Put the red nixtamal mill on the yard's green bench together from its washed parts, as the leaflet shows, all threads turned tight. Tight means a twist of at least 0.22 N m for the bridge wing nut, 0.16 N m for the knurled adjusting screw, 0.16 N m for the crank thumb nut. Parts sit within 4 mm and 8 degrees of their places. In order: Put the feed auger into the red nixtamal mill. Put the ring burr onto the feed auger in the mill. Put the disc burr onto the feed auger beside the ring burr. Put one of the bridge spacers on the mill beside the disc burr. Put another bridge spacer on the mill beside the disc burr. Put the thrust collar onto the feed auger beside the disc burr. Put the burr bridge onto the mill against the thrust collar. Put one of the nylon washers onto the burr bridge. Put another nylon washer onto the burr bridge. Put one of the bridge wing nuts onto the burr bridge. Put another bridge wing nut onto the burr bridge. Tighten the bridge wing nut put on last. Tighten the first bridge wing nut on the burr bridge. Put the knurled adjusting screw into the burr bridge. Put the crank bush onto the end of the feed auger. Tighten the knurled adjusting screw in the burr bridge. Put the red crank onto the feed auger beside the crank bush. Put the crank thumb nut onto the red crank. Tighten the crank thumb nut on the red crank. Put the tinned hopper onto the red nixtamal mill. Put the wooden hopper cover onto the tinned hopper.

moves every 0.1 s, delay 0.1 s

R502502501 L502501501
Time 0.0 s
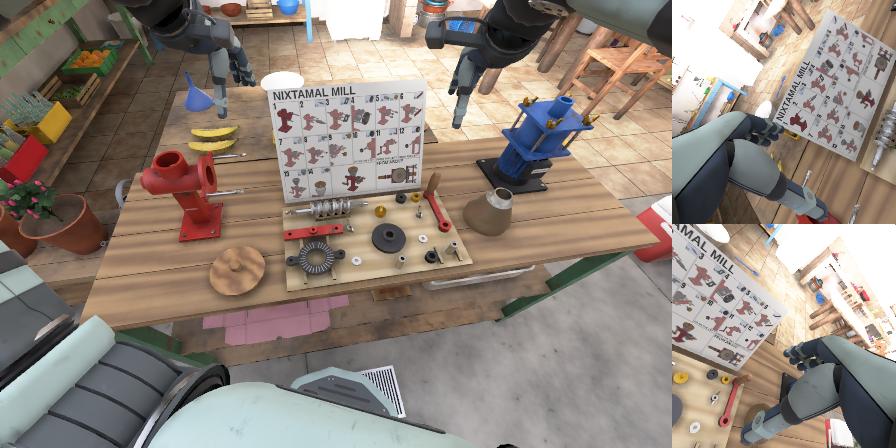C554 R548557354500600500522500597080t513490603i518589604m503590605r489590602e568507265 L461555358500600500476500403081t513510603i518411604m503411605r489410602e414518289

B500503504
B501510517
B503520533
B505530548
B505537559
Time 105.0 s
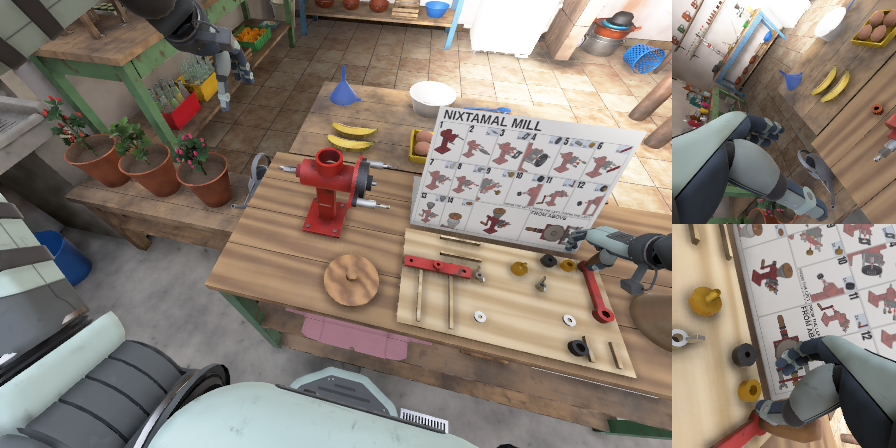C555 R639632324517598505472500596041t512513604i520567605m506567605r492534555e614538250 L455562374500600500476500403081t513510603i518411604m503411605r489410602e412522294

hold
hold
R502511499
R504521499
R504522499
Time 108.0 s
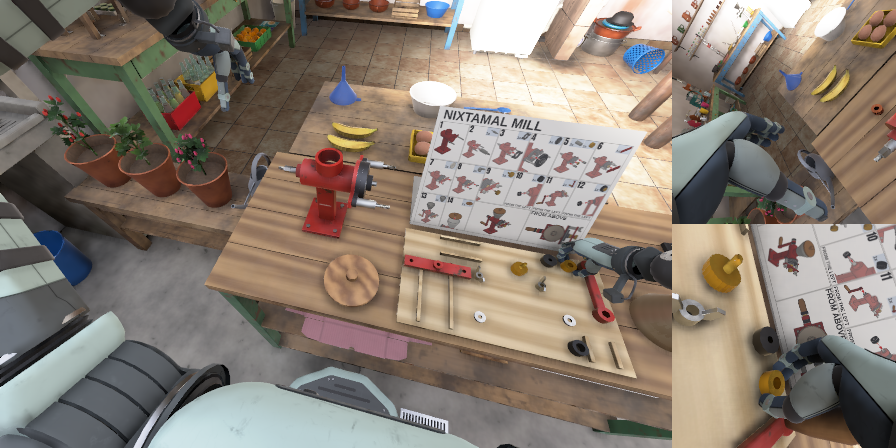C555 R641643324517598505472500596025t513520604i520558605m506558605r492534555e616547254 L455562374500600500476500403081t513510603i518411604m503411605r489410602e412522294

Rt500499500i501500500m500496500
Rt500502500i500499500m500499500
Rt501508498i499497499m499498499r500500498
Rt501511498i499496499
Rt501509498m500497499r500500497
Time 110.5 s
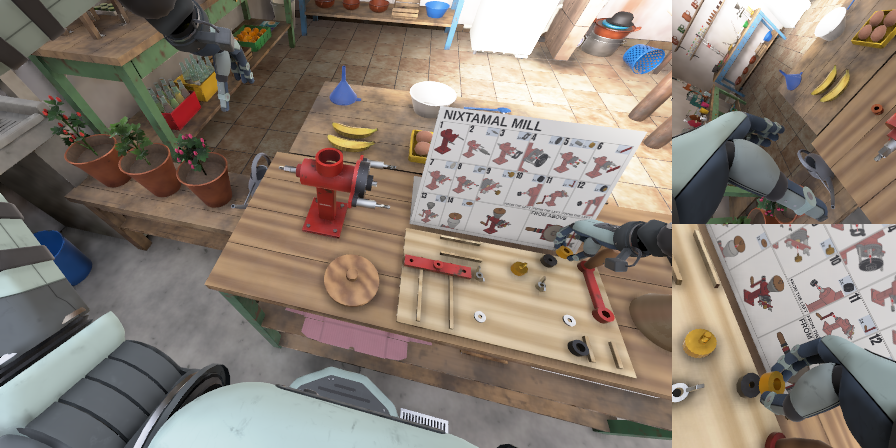C555 R627630328497600492487507599020t513522604i520555605m506555605r492536547e611536255 L455563374500600500476500403081t513510603i518411604m503411605r489410602e412522294

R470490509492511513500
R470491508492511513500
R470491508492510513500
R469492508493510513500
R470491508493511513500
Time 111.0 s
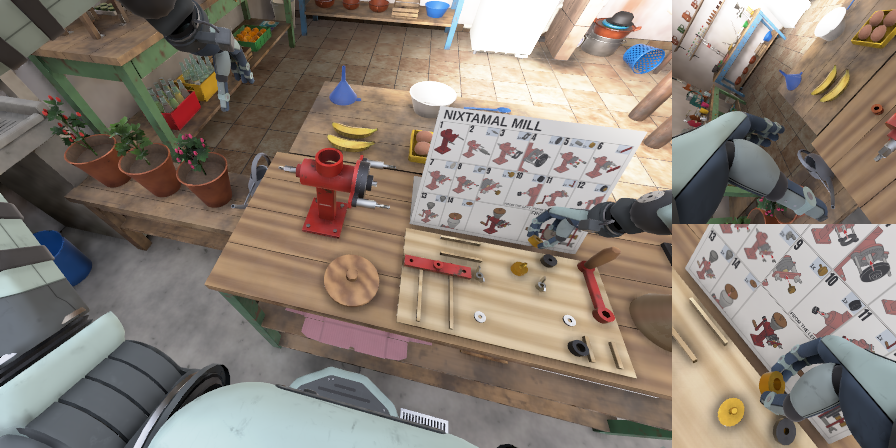C555 R612625332473594481502520598020t513522604i520555605m506555605r492536547e608535259 L455562374500600500476500403081t513510603i518411604m503411605r489410602e412522294

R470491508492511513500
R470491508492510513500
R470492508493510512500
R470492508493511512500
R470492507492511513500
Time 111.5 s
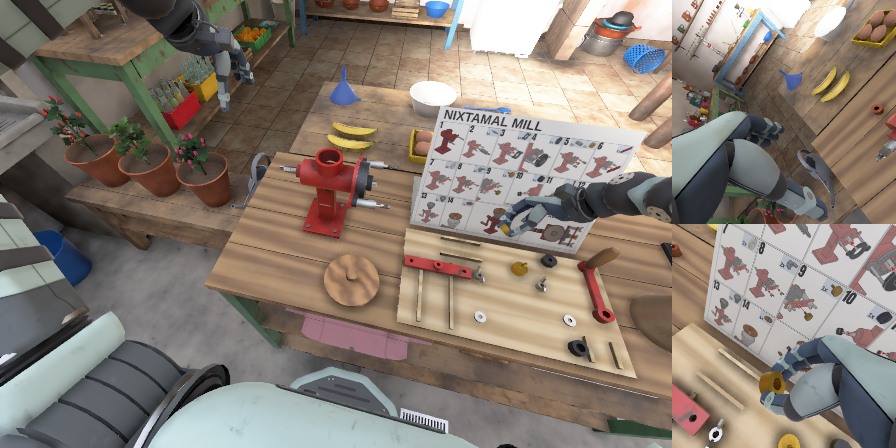C555 R595621337447582477514536592020t513523604i520555605m506555605r492536547e607536262 L455563374500600500476500403081t513510603i518411604m503411605r489410602e412522294

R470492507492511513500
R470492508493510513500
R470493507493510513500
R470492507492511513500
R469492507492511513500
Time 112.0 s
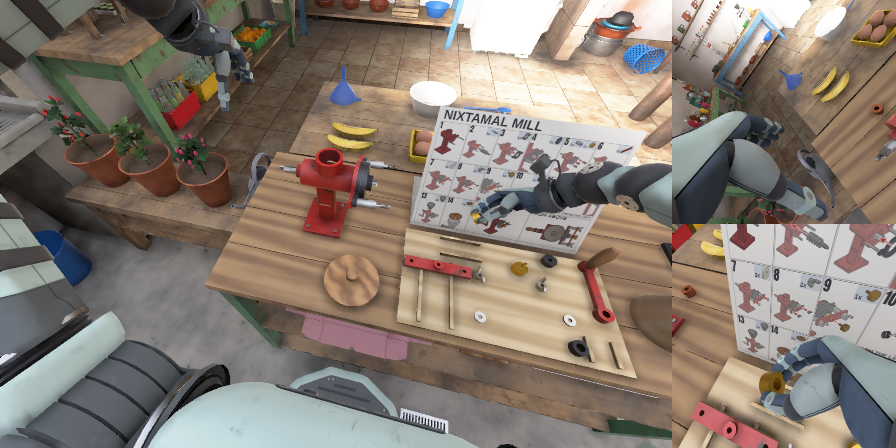C555 R576616342423560479522555581020t513523604i520555605m506555605r492536547e606540266 L455563374500600500476500403081t513510603i518411604m503411605r489410602e412522293

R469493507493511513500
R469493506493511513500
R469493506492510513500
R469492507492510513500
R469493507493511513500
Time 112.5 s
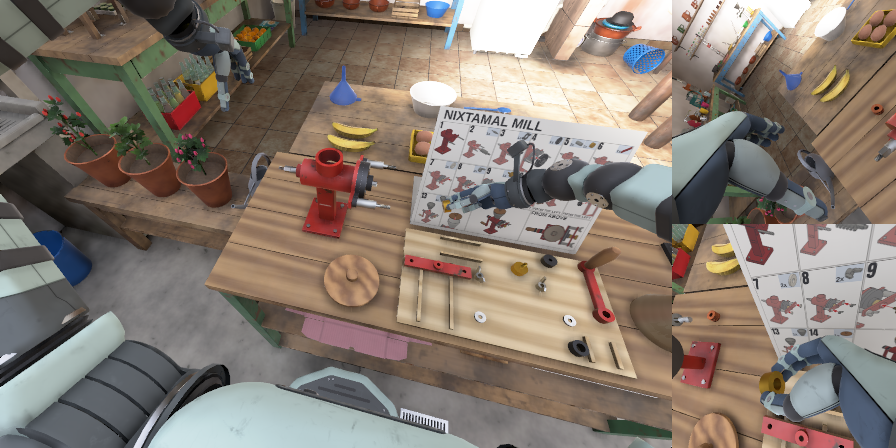C555 R559611346408537489521572567020t513523604i520555605m506556605r492536547e607545268 L455562374500600500476500403081t513510603i518411604m503411605r489410602e412522294

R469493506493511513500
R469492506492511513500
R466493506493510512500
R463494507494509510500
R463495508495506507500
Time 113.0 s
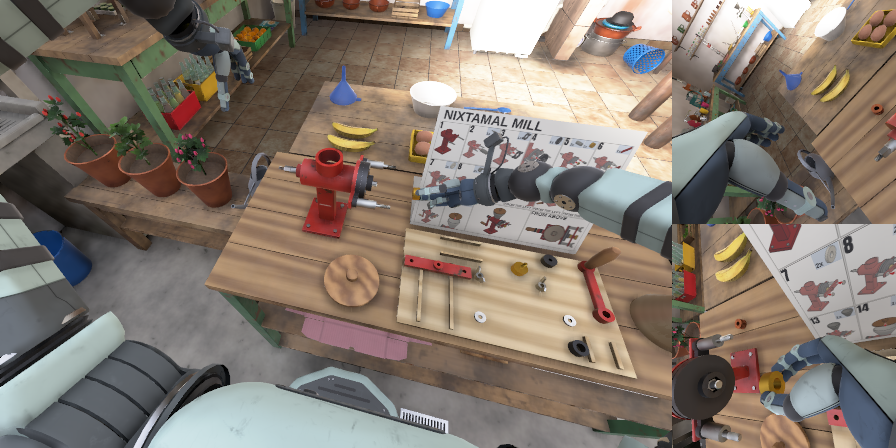C555 R541607351401514505514584552020t513523604i520555605m506556605r492536547e606550272 L455562374500600500476500403081t513510603i518411604m503411605r489410602e412522294

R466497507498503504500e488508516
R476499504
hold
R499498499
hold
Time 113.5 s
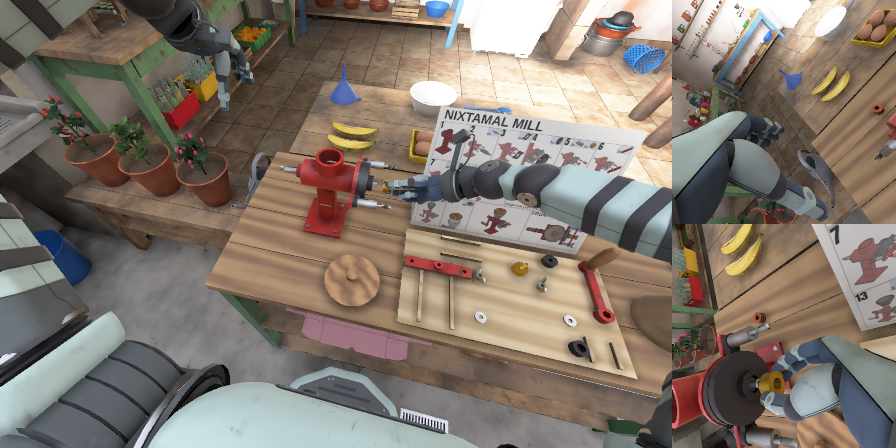C555 R529606354401509508512586549020t513523604i520555605m506556605r492536547e603552276 L455563374500600500476500403081t513510603i518411604m503411605r489410602e413522293

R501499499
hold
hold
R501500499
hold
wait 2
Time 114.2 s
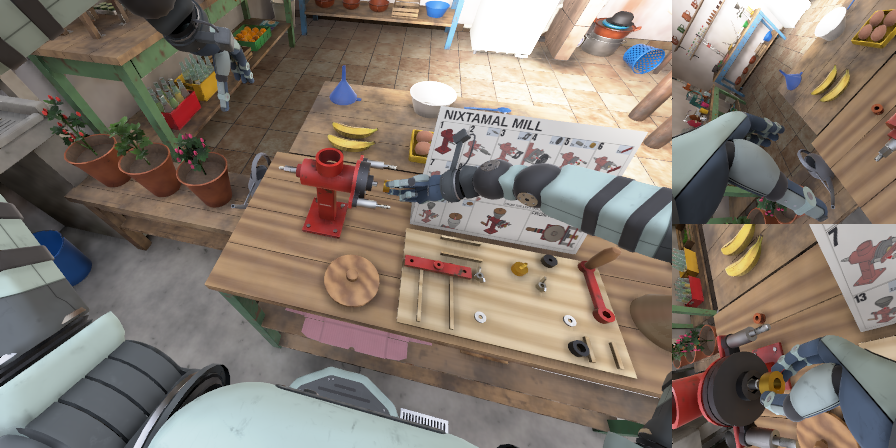C555 R529606354401509508512586549020t513523604i520555605m506556605r492536547e603552276 L455563374500600500476500403081t513510603i518411604m503411605r489410602e413522293

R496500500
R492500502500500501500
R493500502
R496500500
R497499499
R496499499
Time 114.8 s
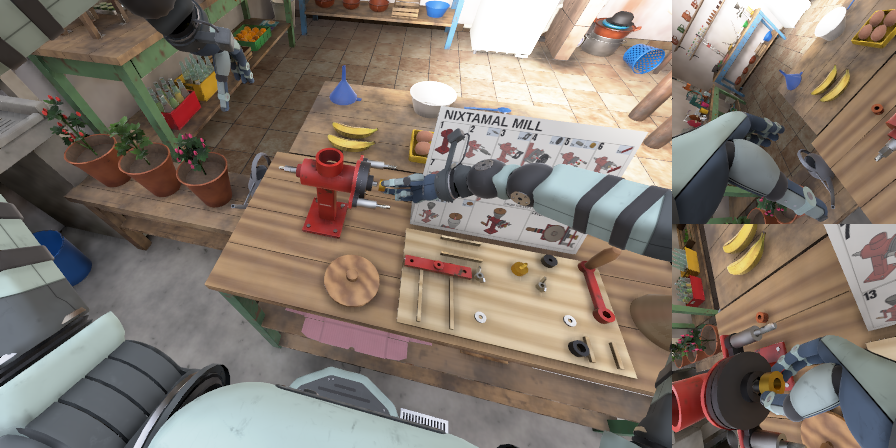C555 R527606355401508508511587549020t513523604i520555605m506556605r492536547e601552278 L455563374500600500476500403081t513510603i518411604m503411605r489410602e413522293

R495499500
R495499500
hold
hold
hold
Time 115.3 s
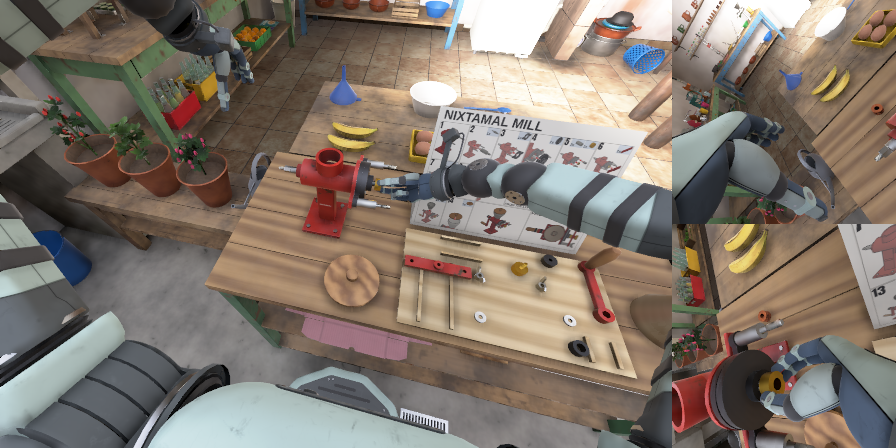C555 R525606356401508508511587549020t513523604i520555605m506556605r492536547e600552279 L455563374500600500476500403081t513510603i518411604m503411605r489410602e413522293

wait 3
R500499498
hold
hold
R497499499
R495499500t500510498i500496499m499494498
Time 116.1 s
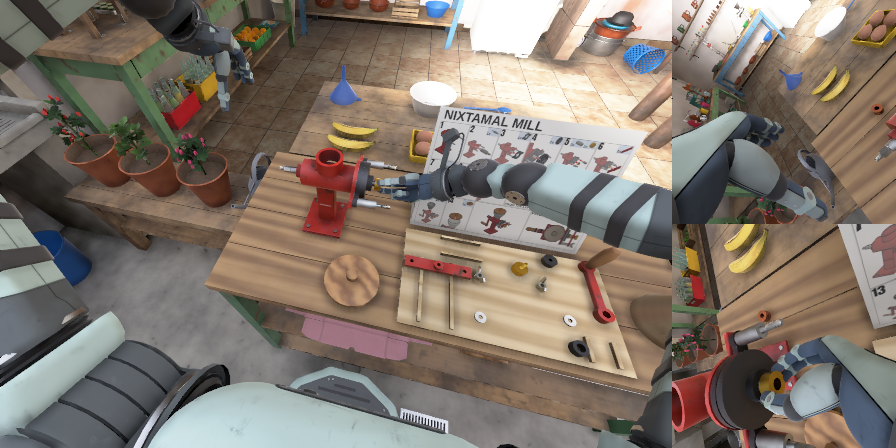C555 R524606355401508508511587549020t513523604i520555605m506556605r492536547e600552279 L455563374500600500476500403081t513510603i518411604m503411605r489410602e413522293

R496499500t500503500i500499500m500498500
R498499499t500499500i500501500m500501500
hold
Ri500501500m500501500
Rt500499500i500501500m500501500
Rt500497500i500503500m500503500
Rt500493500i499507500m500508500r500499502
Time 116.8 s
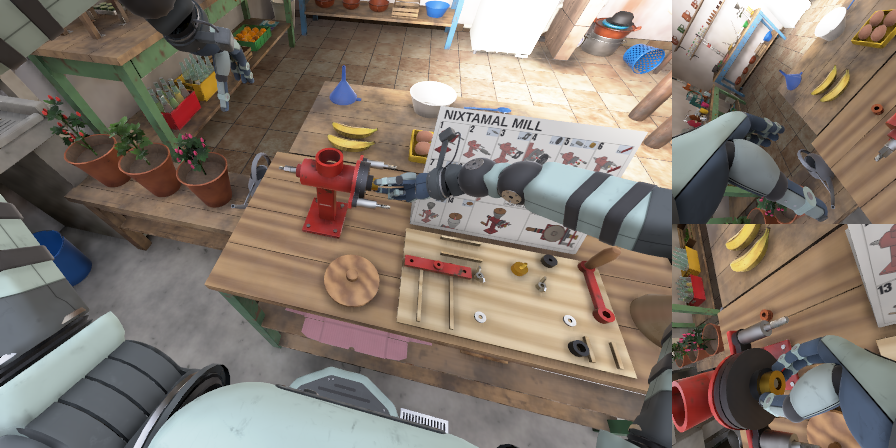C555 R523606356401508508511587549026t513520604i520558605m505558605r492536547e599552280 L455563374500600500476500403081t513510603i518411604m503411605r489410602e413522293

Rt500492500i500508500m500508500r500499504
Ri500506500r500500505
Rr500499505
Rr500499504
Rr500499503
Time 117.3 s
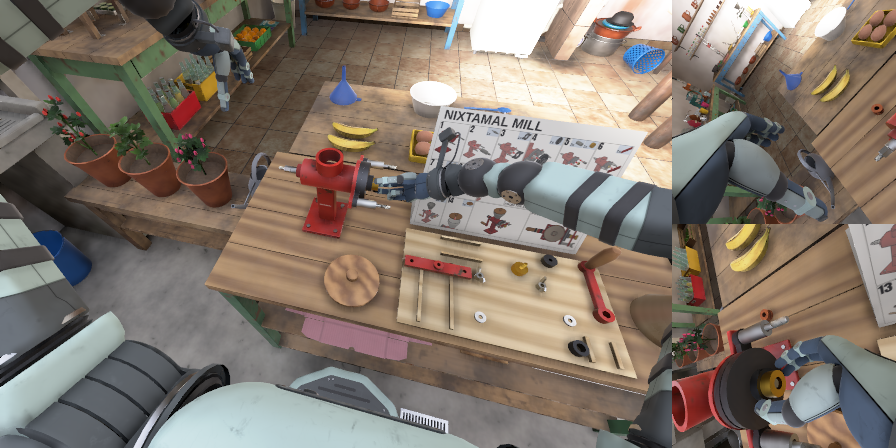C555 R523606356401508508511587549041t513513604i520566605m505566605r492535553e599552280 L455563374500600500476500403081t513510603i518411604m503411605r489410602e413522293

hold
Rr500500501
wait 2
R518499494
R536500489500500499500t500498500i500502500m500502500
R544501485502497494500
R541502482505494488500
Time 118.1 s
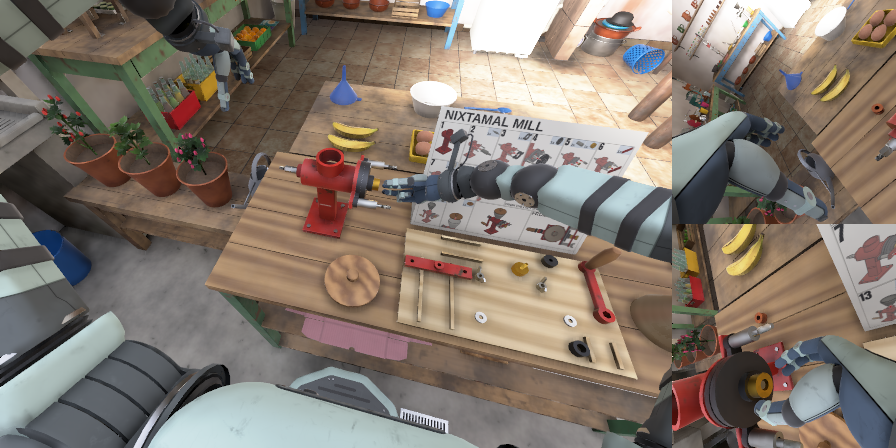C555 R530606354401509509512586549042t513512604i520567605m505567605r492534555e604552276 L455563374500600500476500403081t513510603i518411604m503411605r489410602e413522293

R529503482507491483500
R516504484507489480500
R510505485508489478500
R509505484508489478500
R509505484508489478500
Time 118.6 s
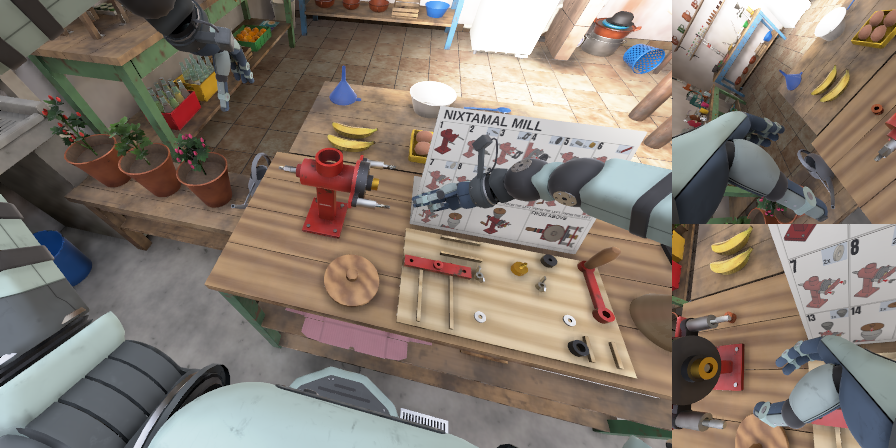C555 R545610345408539496528573562045t513510604i520568605m506568605r492534555e604541269 L455563374500600500476500403081t513510603i518411604m503411605r489410602e413522293

R509505484508490478500
R509505484508490479500
R508506483508489479500e490484497
R508506483508489479500
R508506483508489478500
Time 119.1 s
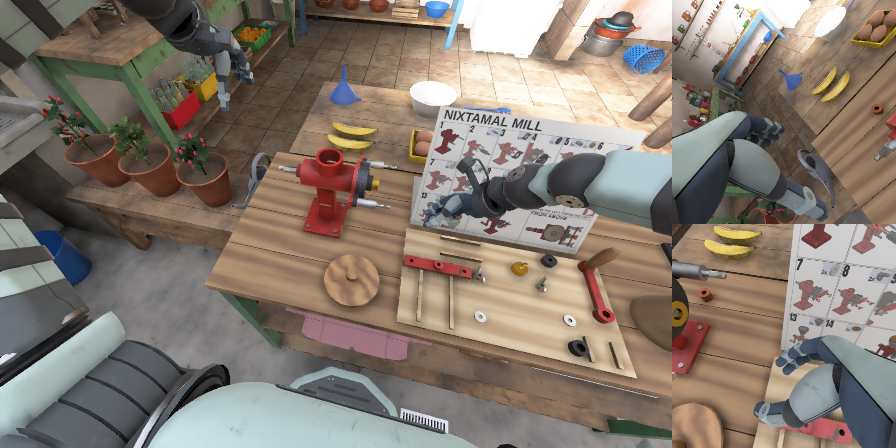C555 R550614336433574488539548579045t513510604i520568605m506568605r492534555e599529266 L455563374500600500476500403081t513510603i518411604m503411605r489410602e413522294

R508506483508490478500
R507506483508490479500
R508507483508489479500
R508507483508489479500
R508510483507490479500
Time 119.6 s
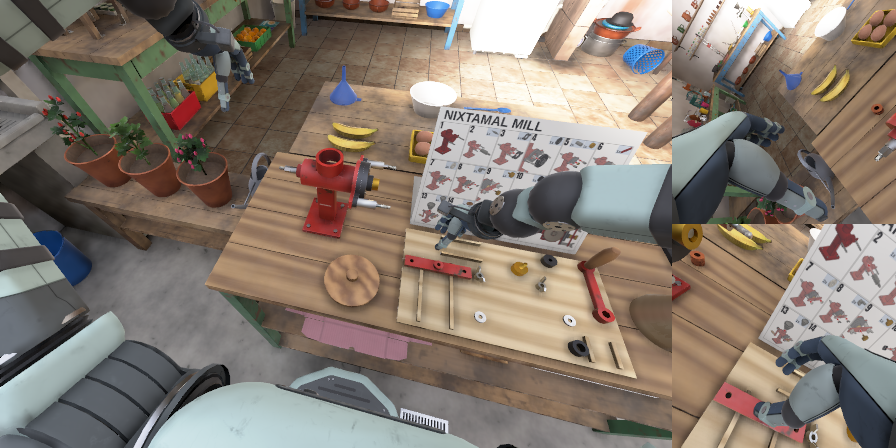C555 R556619327474596493534516593045t513510604i520568605m506568605r492534555e589520266 L455563374500600500476500403081t513510603i518411604m503411605r489410602e413522294

R507513484507491480500
R505520489505493486500
R503525494502497493500
R501517497501499498500
R500506498
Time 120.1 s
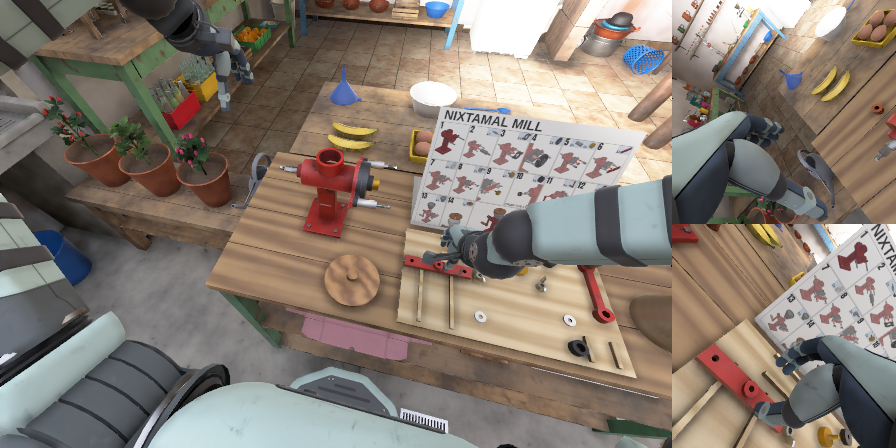C555 R560629322500600500525500597045t513510604i520568605m506568605r492534555e581522274 L455563374500600500476500403081t513510603i518411604m503411605r489410602e413522294

hold
hold
R501512500500499500500
R502523502499498500500
R502523501
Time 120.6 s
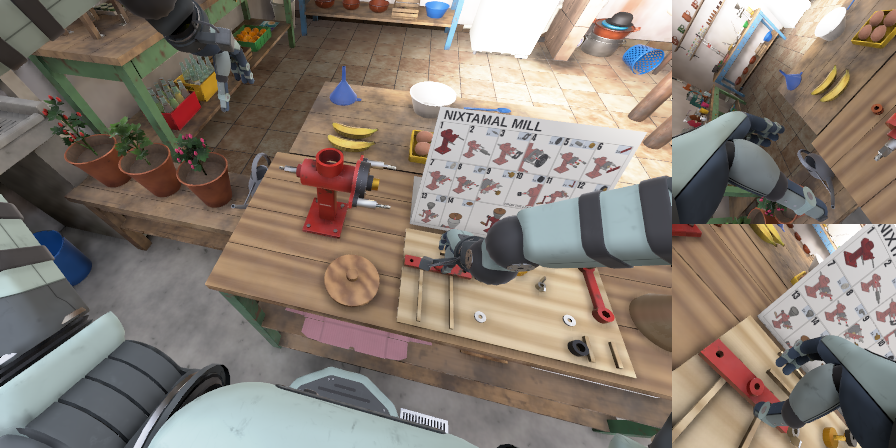C555 R560632322500600500523500597045t513510604i520568605m506568605r492534555e581523276 L455563374500600500476500403081t513510603i518411604m503411605r489410602e413522294

R501517500500499500500
R500514499
R500512498
R500507498
hold
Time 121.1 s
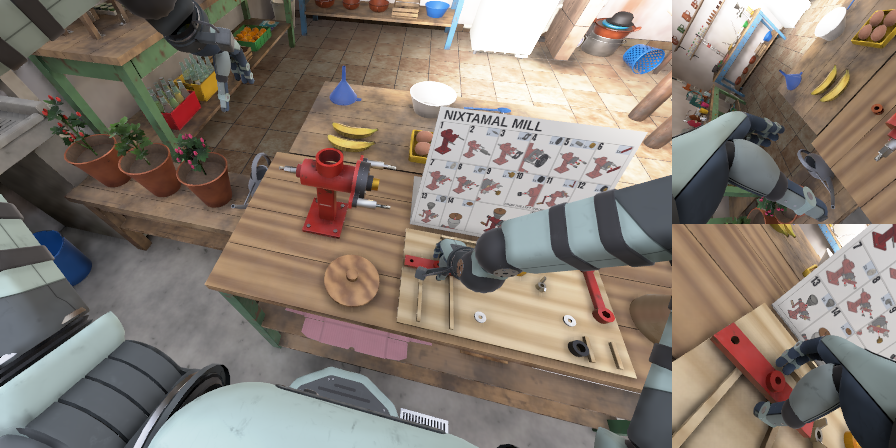C555 R560642322500600499522501598045t513510604i520568605m506568605r492534555e582532282 L455563374500600500476500403081t513510603i518411604m503411605r489410602e413522294

hold
hold
Rt500502500i500498500m500498500
Rt500506500i500495500m500495500
Ri500495500m500495500
Rt500505500i500495500m500495500
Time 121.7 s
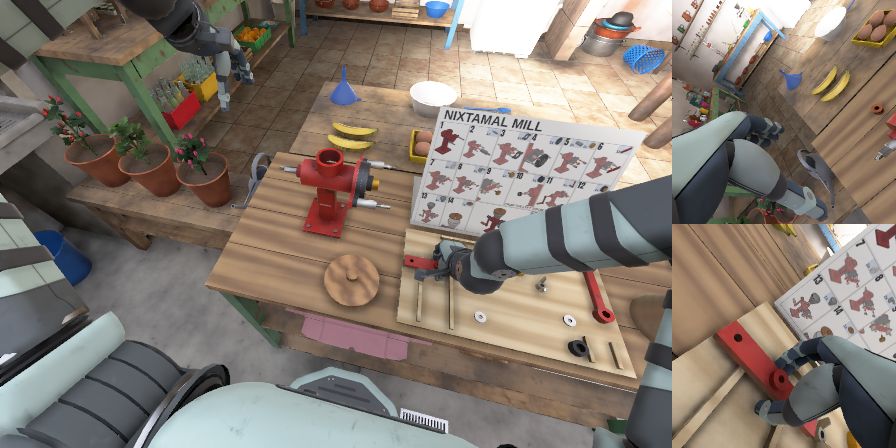C555 R560642322500600499522501598039t513514604i520565605m505565605r492534555e582532282 L455563374500600500476500403081t513510603i518411604m503411605r489410602e413522294

Rt500504500i500495500m500495500
Rt500504500i500495500m500495500
Ri500498500m500497500
Rt500504500i500501500m500501500
Rt500504500
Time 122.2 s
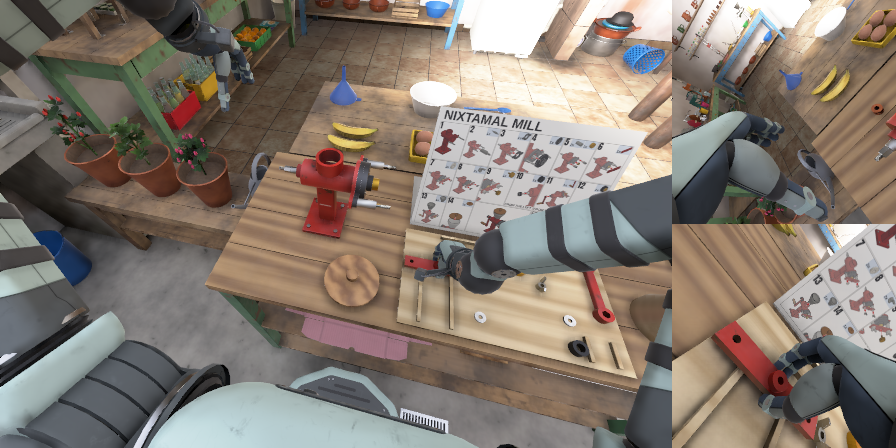C555 R560642322500600499522501598027t513520604i520561605m506560605r492534555e582532282 L455563374500600500476500403081t513510603i518411604m503411605r489410602e413522294

Rt500504500
Rt500499500i500499500m500499500
Rt501510497i499493499m500493498r500500499
Rt502522492i499488497m499488496r500500497
Rt503529488i498485496m499485494
Rr500500498
Ri498485496r500500498
Rr500500498
Rr500500498
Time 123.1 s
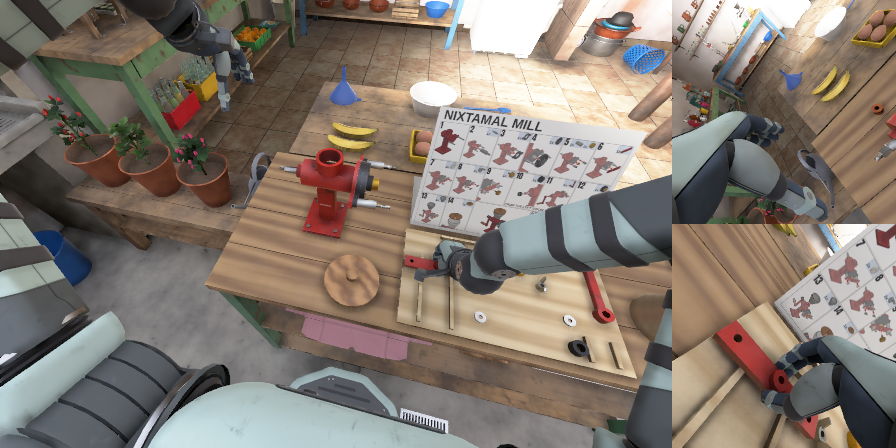C555 R560642322500600499522501598022t513524604i519559605m505558605r492534551e582532282 L455563374500600500476500403081t513510603i518411604m503411605r489410602e413522294

hold
R501497499t503528488r500500498
R500483500500501501500
R500469501499502503500e507479480
R499468504496506507500r500501499e510482479
R498477507494509511500
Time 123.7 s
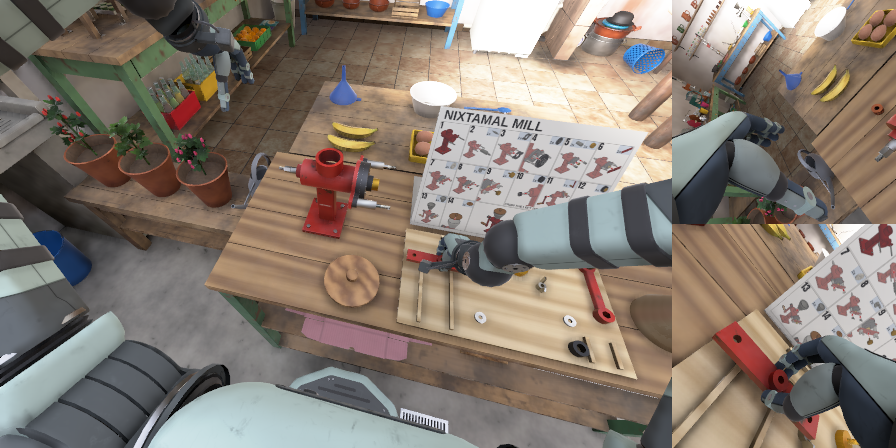C555 R560634322497600498524503597022t513524604i519559605m505559605r492534548e583527277 L455563374500600500476500403081t513510603i518411604m503411605r489410602e413522293

R498485509493510512500
R498489509492510513500
R498490509492511513500t502527488r500501499
R498490508492511513500
R497491507493510512500
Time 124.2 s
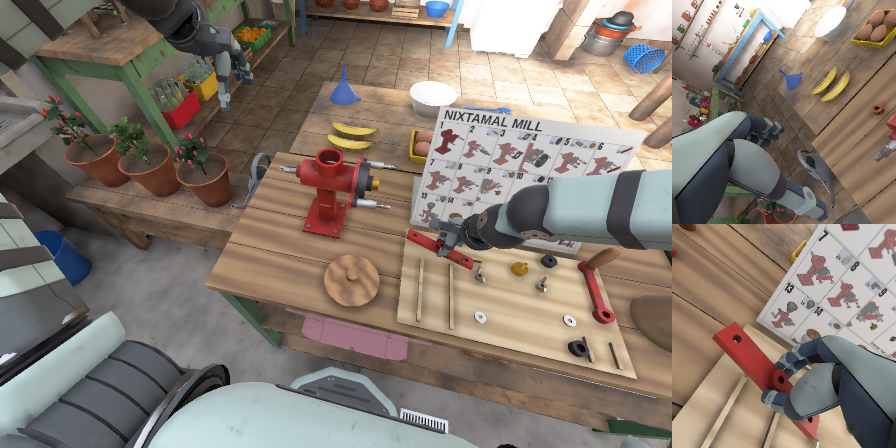C555 R558627328470594485541527587022t512524604i519559605m505559605r492536547e589525271 L455563374500600500476500403081t513510603i518411604m503411605r489410602e412522293

R497491507493510512500
R498492508492511513500
R499492508492511513500
R498491508493510513500
R498491507493510512500
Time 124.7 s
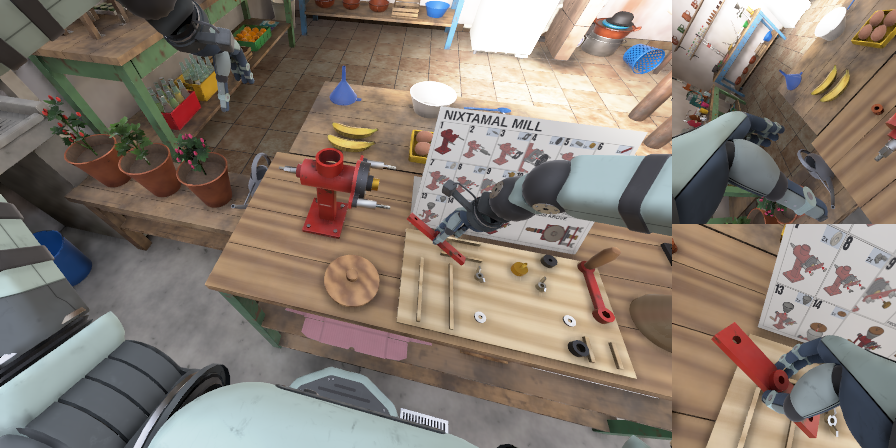C555 R556623332448583481548547574022t512524604i519559605m505559605r492536547e593527270 L455563374500600500476500403081t513510603i518411604m503411605r489410602e412522293

R498492507492511512500
R497492507492511513500
R497492507493511513500
R498492507493510512500
R498492507493510512500
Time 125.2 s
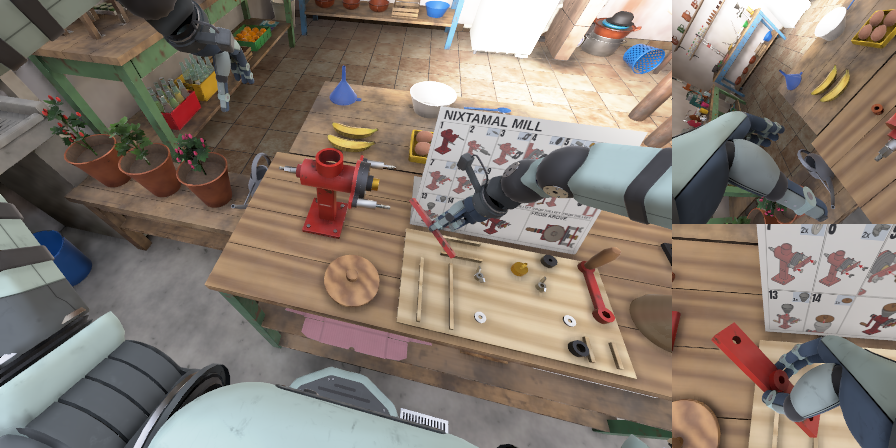C555 R553618336426565483547568556022t512524604i519559605m505559605r492536547e597532271 L455563374500600500476500403081t513510603i518411604m503411605r489410602e412522293

R497492507492511513500
R497492507492511513500
R497492507493510513500
R497492506493510513500
R497493505492511512500
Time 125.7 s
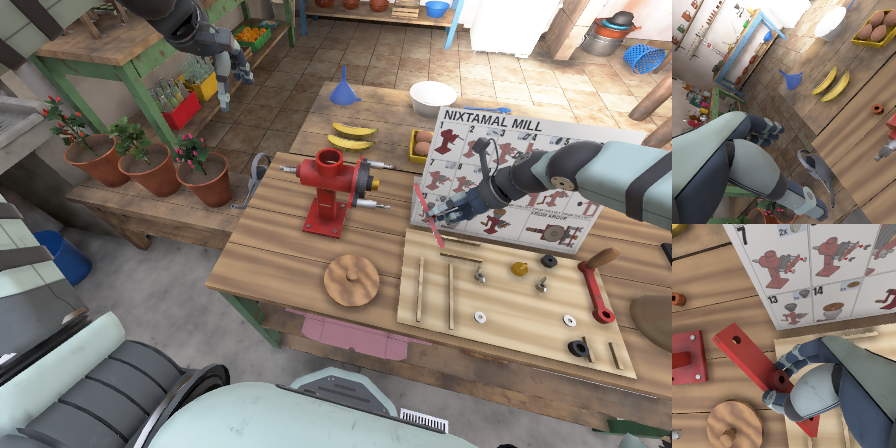C555 R551614341409541492536587534022t512525604i519559605m505559605r492536547e602540272 L455563374500600500476500403081t513510603i518411604m503411605r489410602e412522293

R496492506492511512500
R496492507492511513500
R496493506492510513500
R497493505493510512500
R496492506493511512500t504526490i499484495m500484495
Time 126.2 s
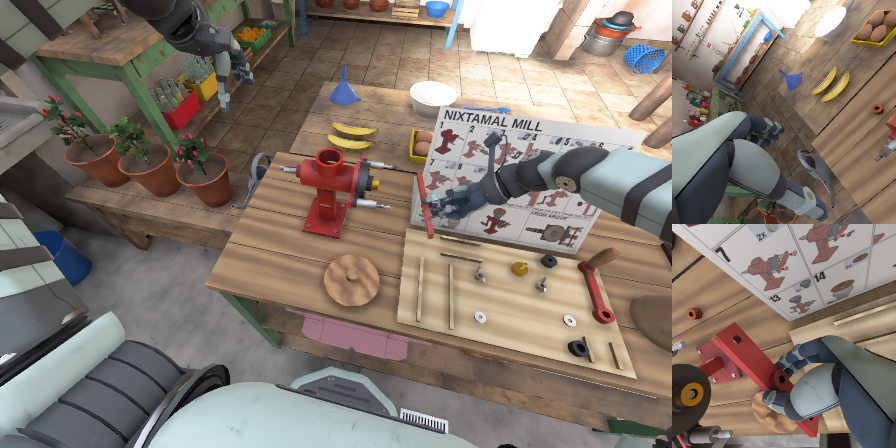C555 R549609346402519507520597514022t512525603i519559605m505559605r492536547e605548271 L455563374500600500476500403081t513510603i518411604m503411605r489410602e412522293

R494492506493511513500
R489492507493510513500
R483493508493509511500
R477495508495506507500
R473497506498503503500
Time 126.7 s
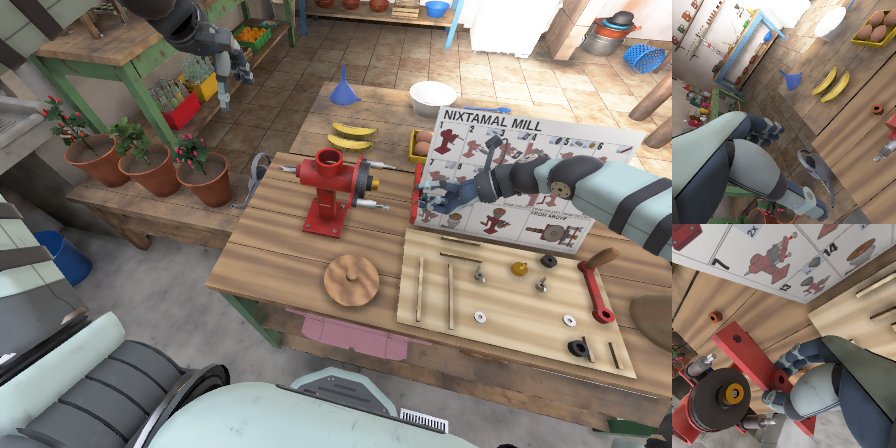C555 R542606351403500523500600500022t512524604i520559605m506559606r492536547e607555273 L455563374500600500476500403081t513510603i518411604m503411605r489410602e412522293

R482498503
R493498500
R500499498
hold
hold
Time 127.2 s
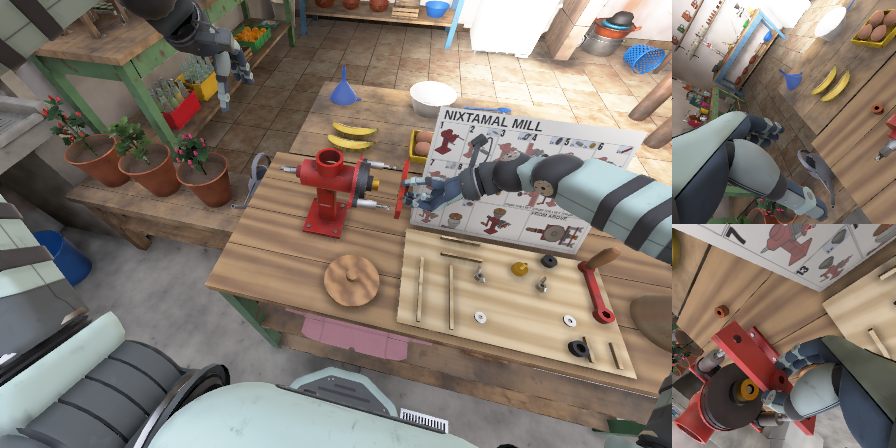C555 R537605352403500524500600500022t512524604i520559605m506559606r492536547e605555275 L455563374500600500476500403081t513510603i518411604m503411605r489410602e412522293

hold
R495499500499498499500
R491498501498496498500t504527489m498484493
R492498501498496498500
hold
